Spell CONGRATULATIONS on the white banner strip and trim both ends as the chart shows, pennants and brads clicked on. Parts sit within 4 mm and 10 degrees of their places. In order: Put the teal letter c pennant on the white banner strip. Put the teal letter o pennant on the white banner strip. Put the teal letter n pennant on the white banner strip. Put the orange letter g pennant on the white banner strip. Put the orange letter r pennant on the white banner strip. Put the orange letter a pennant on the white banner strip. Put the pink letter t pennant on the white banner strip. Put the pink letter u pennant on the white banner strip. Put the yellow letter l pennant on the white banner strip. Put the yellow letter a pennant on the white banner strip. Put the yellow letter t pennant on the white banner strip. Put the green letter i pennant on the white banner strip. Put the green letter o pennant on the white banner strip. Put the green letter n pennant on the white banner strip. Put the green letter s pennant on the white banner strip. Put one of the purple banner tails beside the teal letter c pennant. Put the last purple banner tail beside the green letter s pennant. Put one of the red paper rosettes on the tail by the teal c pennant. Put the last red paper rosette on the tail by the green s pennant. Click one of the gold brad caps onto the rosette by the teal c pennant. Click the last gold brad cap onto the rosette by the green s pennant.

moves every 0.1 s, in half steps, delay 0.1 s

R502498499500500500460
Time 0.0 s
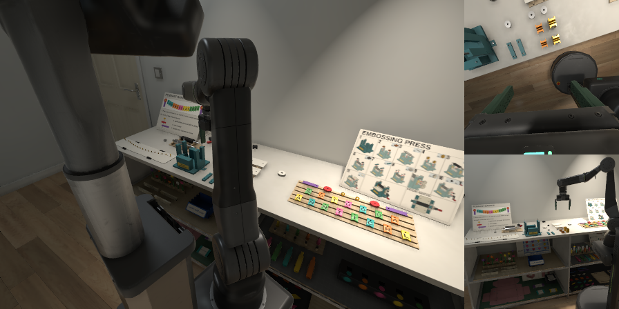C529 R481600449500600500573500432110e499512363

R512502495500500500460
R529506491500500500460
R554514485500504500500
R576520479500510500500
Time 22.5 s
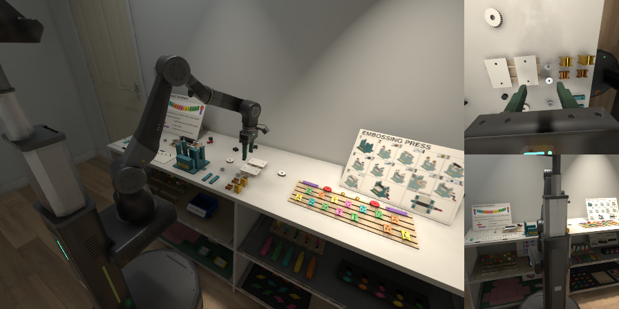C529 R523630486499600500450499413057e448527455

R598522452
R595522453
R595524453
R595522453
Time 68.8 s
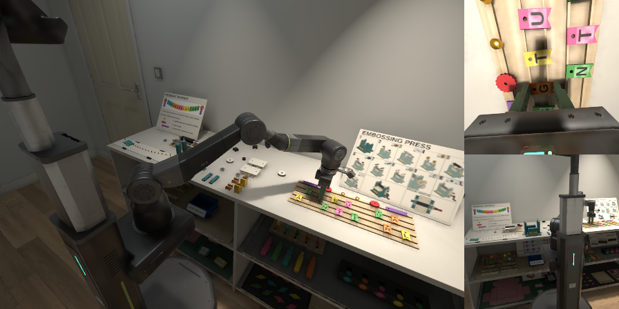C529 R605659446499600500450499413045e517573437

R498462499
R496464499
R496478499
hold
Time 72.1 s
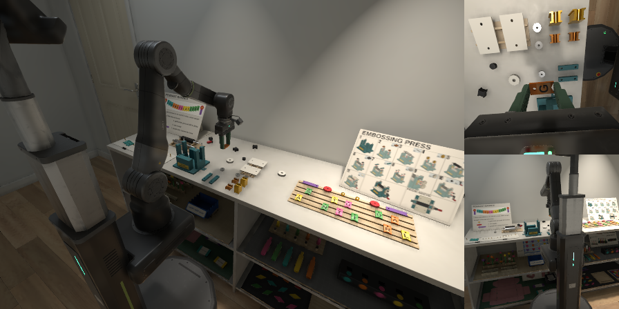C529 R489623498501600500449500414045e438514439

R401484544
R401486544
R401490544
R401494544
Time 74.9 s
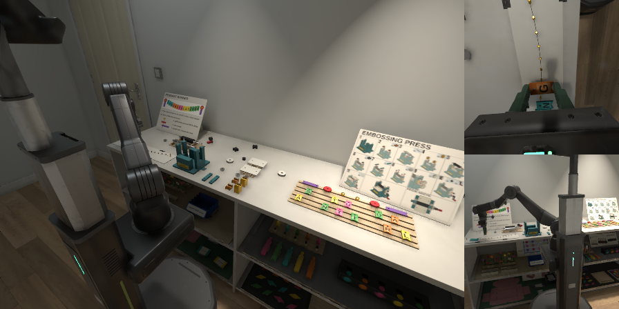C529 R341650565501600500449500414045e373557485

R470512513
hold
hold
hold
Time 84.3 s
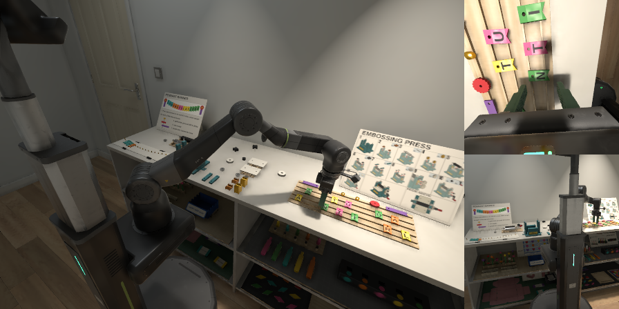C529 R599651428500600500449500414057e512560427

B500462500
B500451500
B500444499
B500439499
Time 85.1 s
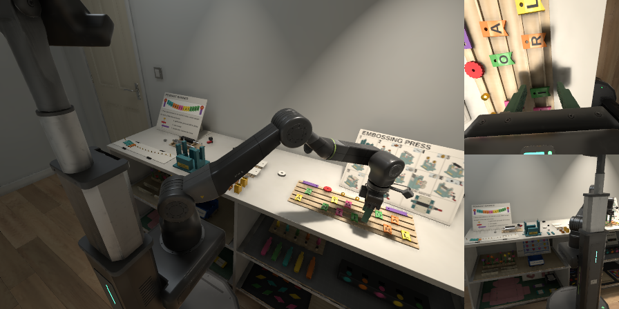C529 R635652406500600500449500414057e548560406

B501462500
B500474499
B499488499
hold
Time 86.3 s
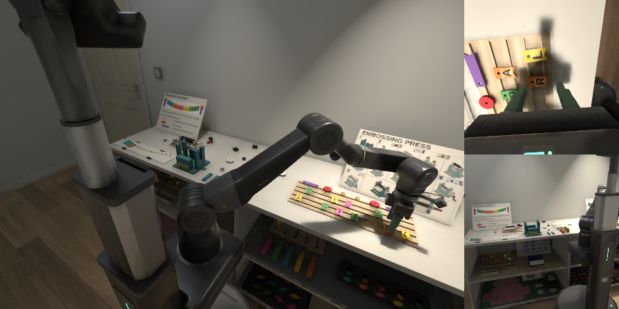C529 R651652397500600500449500414057e564560397

R499530502
R498516499
R498504499
hold
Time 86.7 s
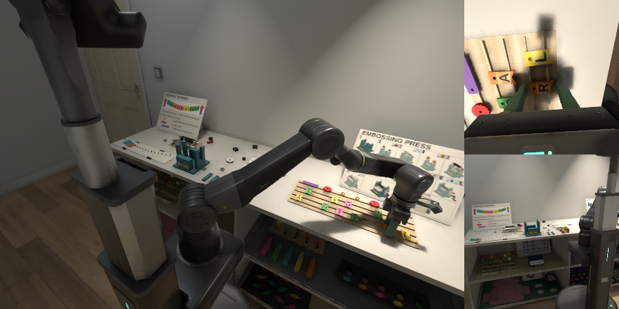C529 R652659398500600500450500414057e566564398

R498498499500500500460
R498498499500500500460
R498498499500500500460
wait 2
R496498499500500500490
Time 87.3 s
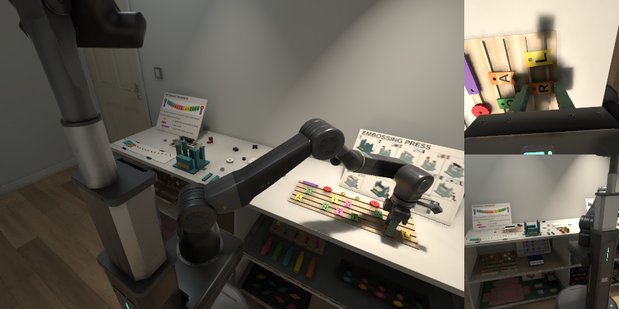C529 R652659398500600500450500414045e566565398

R496494499500500500490
R498482499501500498490
R498470499
R496464499
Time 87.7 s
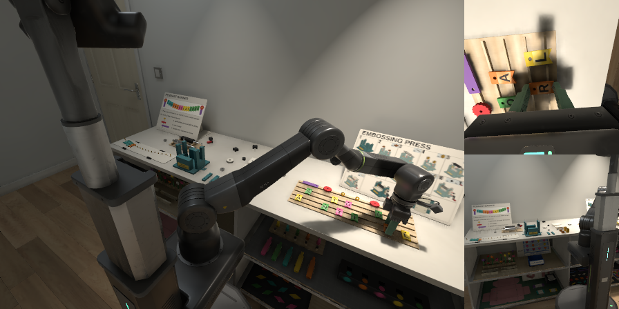C529 R652658398500600500450500414045e566564398

R498466499
R498478499
hold
hold
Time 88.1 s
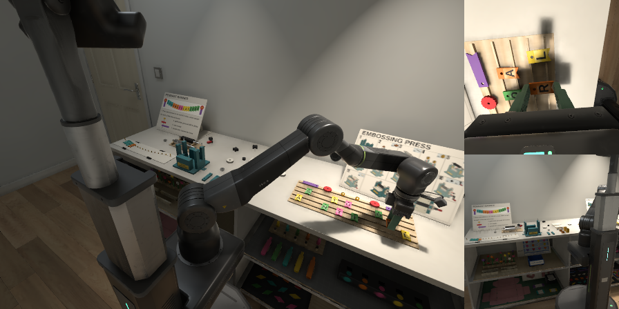C529 R652652398500600500450500414045e564561397

hold
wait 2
B500503500
B500512500
B500525500
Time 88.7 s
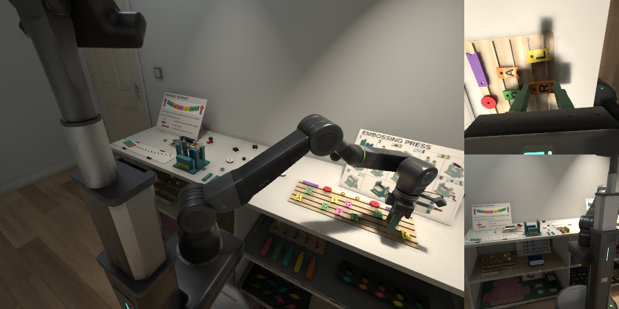C529 R651652399500600500450500414045e564561398

B500538501
B500549501
B500556501
B499560500
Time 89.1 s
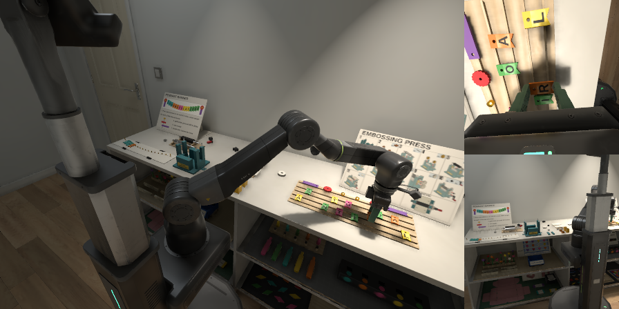C529 R635651408500600500450500414045e550560406

B499562501
B500561501
B500556501
B500548500
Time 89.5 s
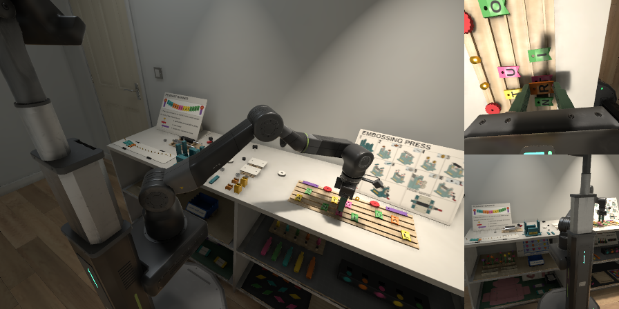C529 R612651422500600500450500413045e527561419

B500539500
B500527501
B500514501
hold
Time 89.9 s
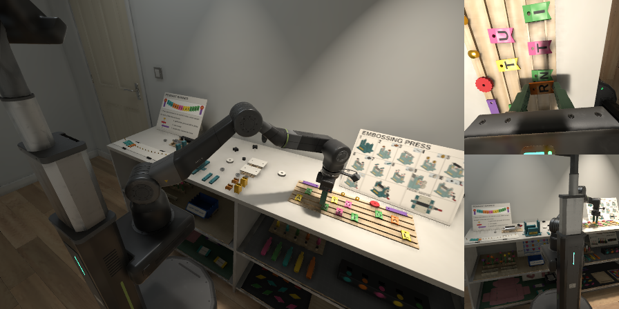C529 R599651430500600500450500413045e512561428

hold
hold
hold
R493496502
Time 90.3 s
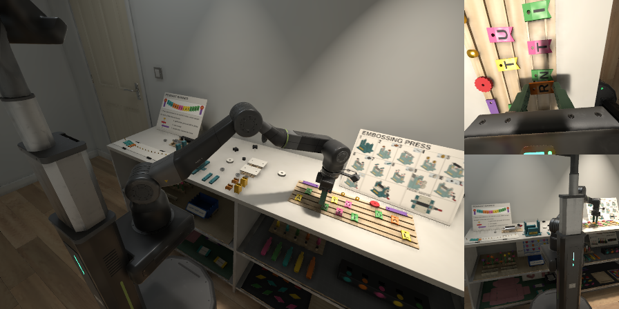C529 R599652430500600500450500413045e512561429

R481494507
R462488517
R438480529
R419474540
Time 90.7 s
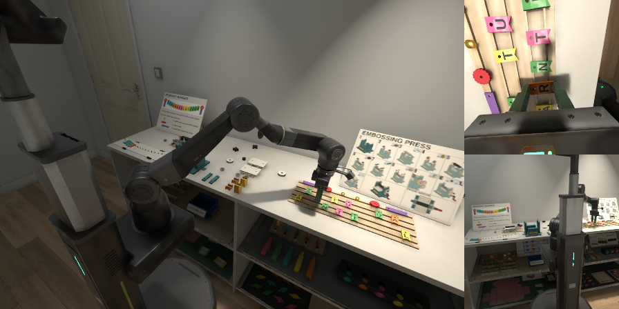C529 R594650433500600500450500413045e509557429

R407472545
R402472548499500502500
R400472548
R400472548
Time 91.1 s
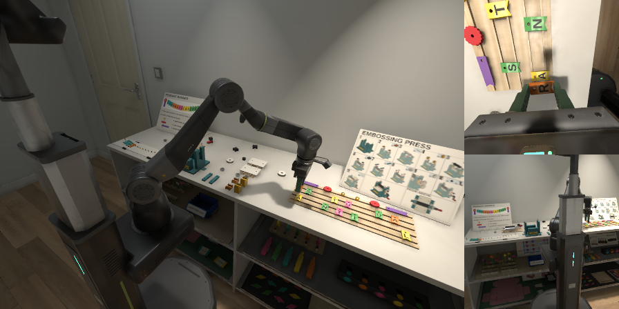C529 R574645443500600500450500413045e495542433

R400472548
R402474550
R402474550
R402474548
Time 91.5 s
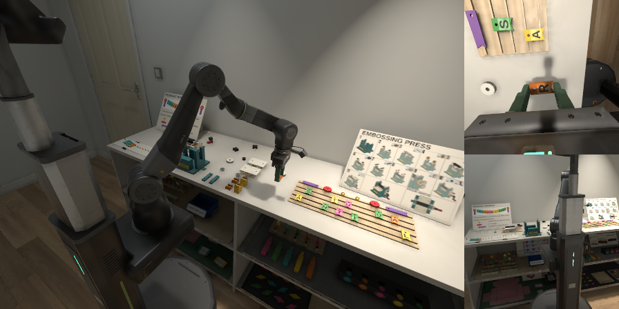C529 R552639454500600500450500413045e479530436

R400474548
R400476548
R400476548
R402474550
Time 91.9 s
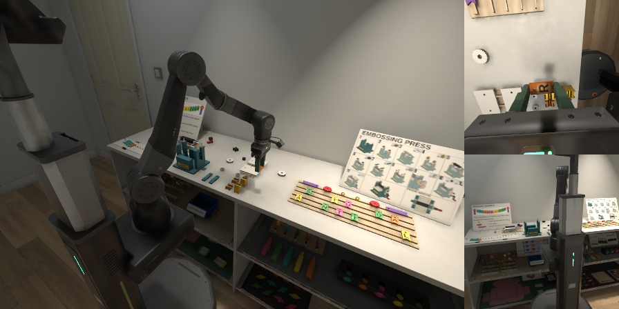C529 R531634465500600500450500413045e463522437

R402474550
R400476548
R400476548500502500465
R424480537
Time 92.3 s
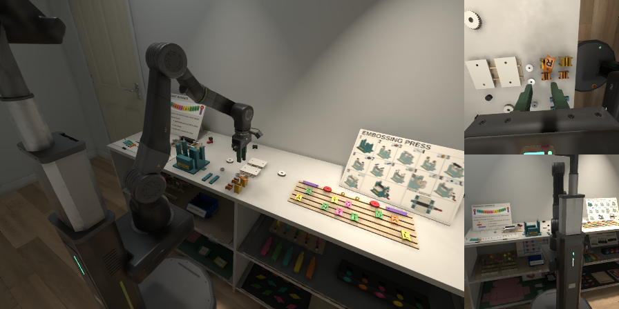C529 R509629475501600499450500413035e448516436

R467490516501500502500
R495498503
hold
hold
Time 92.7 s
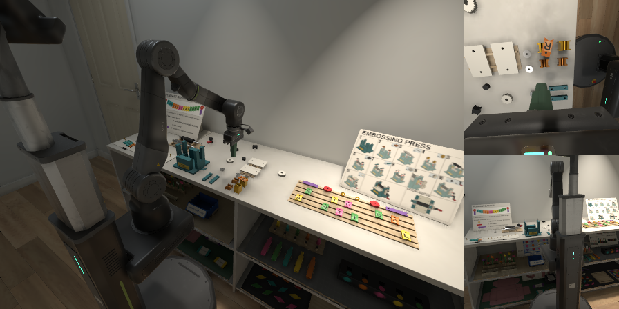C529 R503627479500600500450500414000e442514434

R504506493500488500540
R510514484500476500540
R513518483500468500540
R512516485500466500540
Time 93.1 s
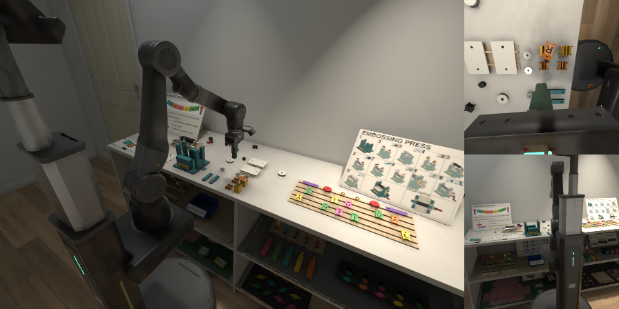C529 R504629477500600500460500408000e443515435

R510514486500466500540
R509512488500466500533
R507512488500466500500
R507512488501466498500
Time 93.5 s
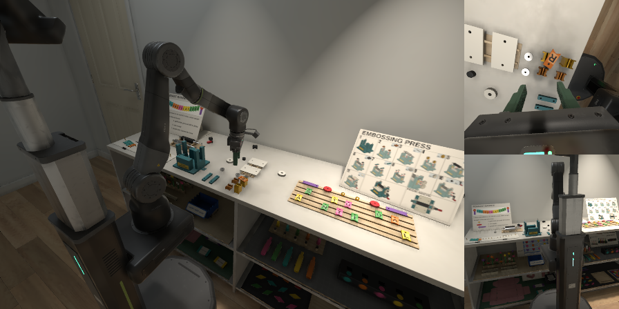C529 R507632474500600500486500401058e446515436

R507512488501466498500
R509510488500466500500
R509510490500466500500
R509510490500466500500
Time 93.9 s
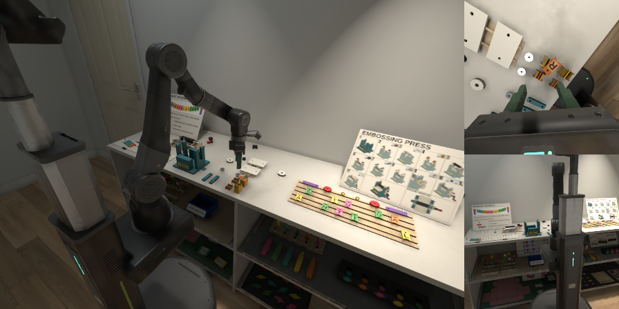C529 R509635472500600500512500401058e448516436

R507510488500466500500
R507512488500466500500
R507512488500466500500
R509512488500466500500
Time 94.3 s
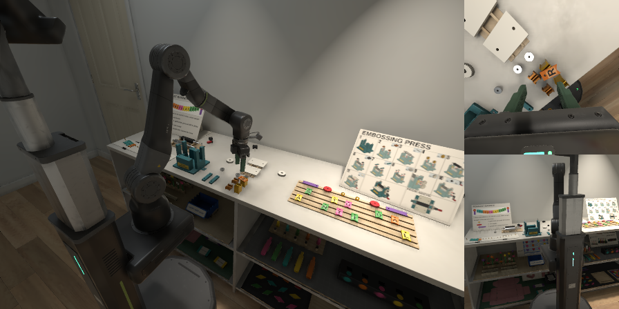C529 R511638470500600500537500407058e450517437

R512512487501466498500
R512514487501468498500
R510516484500470500500
R510516484498472499500
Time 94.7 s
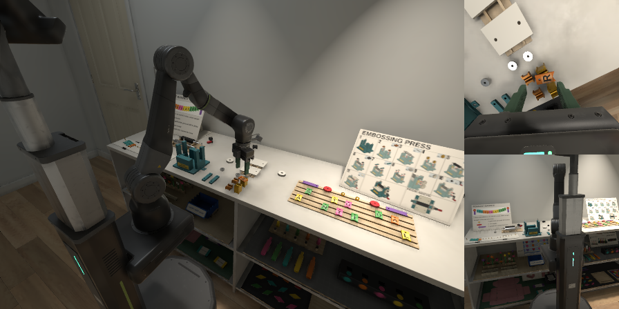C529 R513641467500600500559500420058e453518437

R507510489498482499500
hold
hold
hold
R498516501
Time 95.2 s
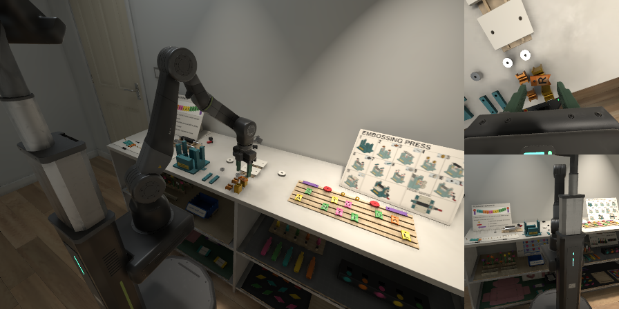C529 R515643465500600500568500426058e455519438

R497536503
R498542501
R498536499
R498520499502502499500
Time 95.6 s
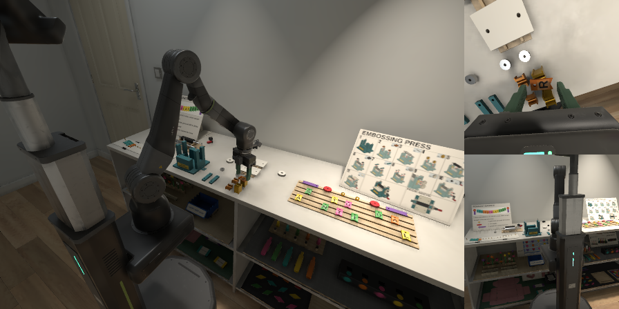C529 R515649466500600499568500426058e459521441

hold
R498498499500500500500
R498498499500500500460
R498498499500500500460
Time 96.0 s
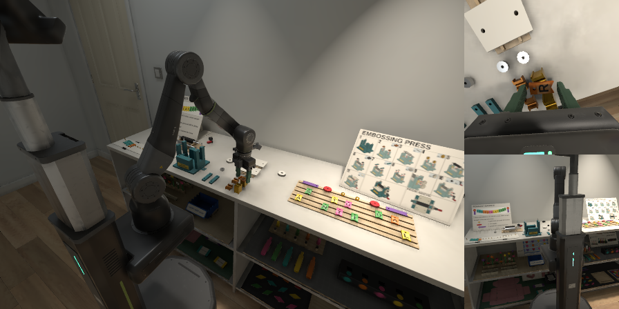C529 R515652466500600500567500426058e460522442

R499498498500500500460
R498500499500500500460
R498498499500500500490
R498484499500500500490
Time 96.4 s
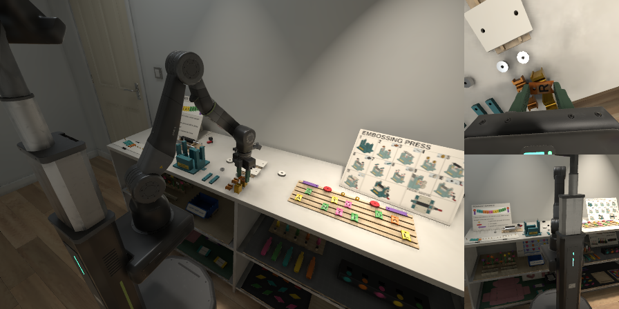C529 R515652466500600500567500426045e460522442

R500470500500500500490
R498464499
R498468499
R498480499
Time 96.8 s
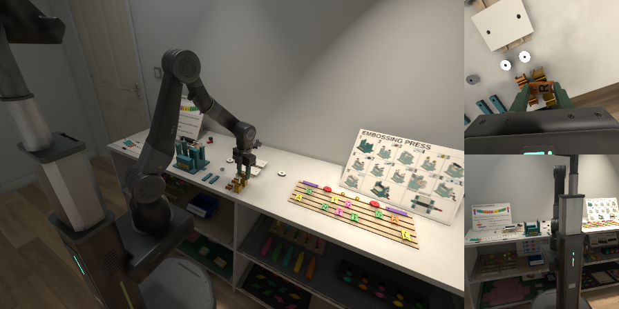C529 R515647466500600500567500426045e457520440

hold
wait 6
R499500498
hold
hold
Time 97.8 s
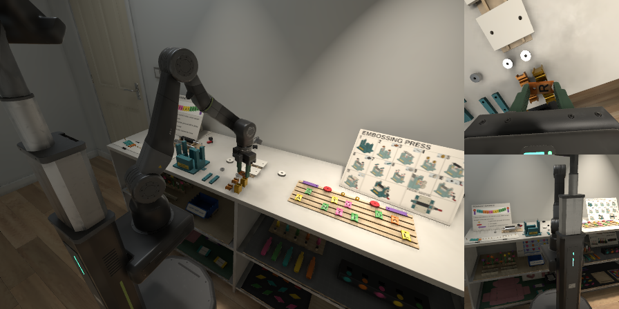C529 R515645465500600500567500426045e456519439

hold
R486488507
R469476516
R445464529500502500500
R428456539500506500500
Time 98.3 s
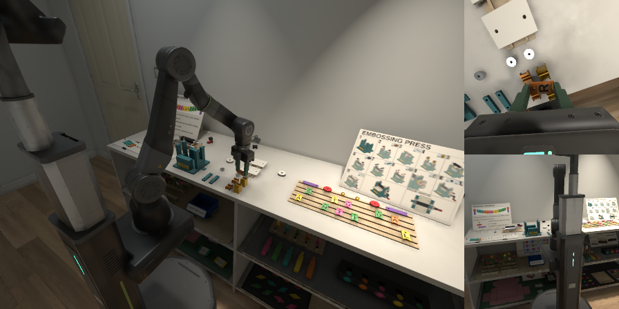C529 R512642467500600500567500426045e453518438

R418452544500510500500
R413452545500514500500
R413452547502516501500
R411452546501518502500
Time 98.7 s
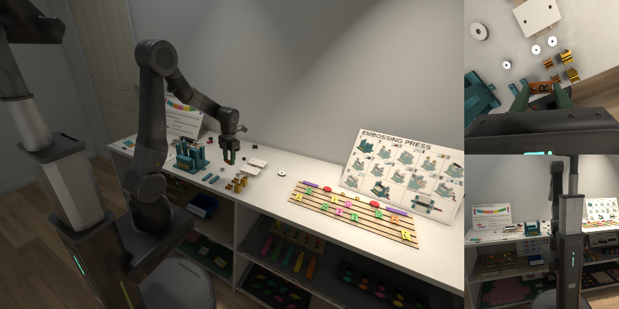C529 R495633476501600499562499421045e439513433

R410458548501520502500
R408462550499522502500
R407468552499524502500
R405474551502526501500
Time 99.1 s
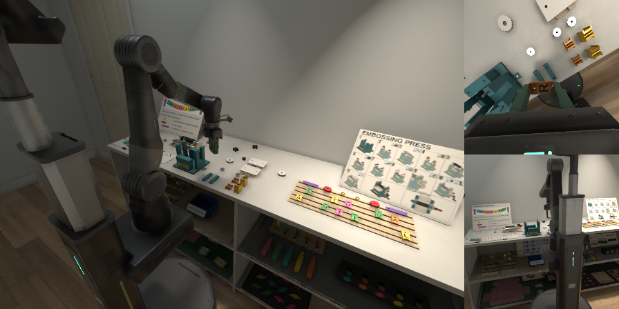C529 R475623487501600500549499413045e429511427

R404480551502526501500
R403486553501528502500
R404492555501530502500
R404496555499530502500
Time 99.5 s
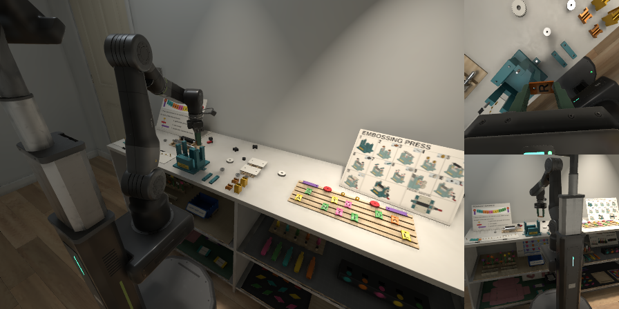C529 R454619498501600500531500405045e424511426

R403498553499530502500
R403500553501530502500
R403502553502530501500
R402506555502530501500
